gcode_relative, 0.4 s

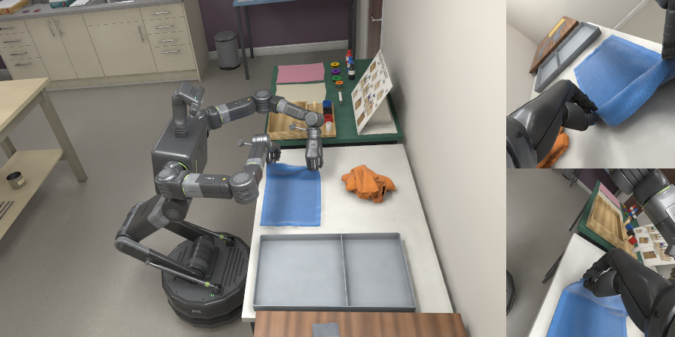R 396 131 96, 1 5 -100, 8 100 5, 0, tips 15 39 125, 22 52 126, 5 52 126, -12 47 121, -28 48 109. L 590 115 68, -1 -5 -100, 2 100 -5, 0, tips 14 -35 125, 21 -50 125, 4 -48 124, -12 -47 122, -28 -49 109. Base. Camera 750 -1432 1305, -21 76 -61, 98 17 -13

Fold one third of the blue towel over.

T1 G91 G1 X0.8 Y-33.4 Z7.3 A3.9 B-0.2 C-0.1 S0.0
T2 G91 G1 X1.3 Y-21.5 Z4.5 A4.4 B-0.1 C1.1 S0.0
